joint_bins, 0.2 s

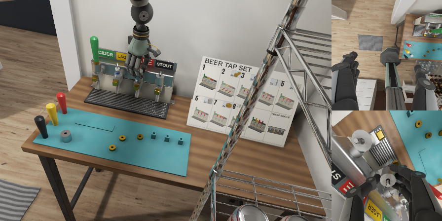R joints 89 33 -117 53 -67 15 -40, 650 -367 183, 0 0 -100, -90 44 0, 30, tips 0 -22 145, 23 16 146, 0 25 147, -23 17 145. L joints 143 19 -128 94 -72 48 -115, 536 144 543, 0 0 -100, 0 -100 0, 126, tips 0 76 145, 23 -74 147, 0 -74 147, -23 -74 147. Torso joints 901. Base. Camera -111 -552 671, 75 5 -66, 17 -98 12

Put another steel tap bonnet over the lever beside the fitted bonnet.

121 130 147 124 118 114 195 30 128 128 128 128 128 128 128 127 128 128 128 128 128 128 128 128 128 128 128 255 128 128 128 128 128 128 128 128 128 128 128 128 128 128 128 128
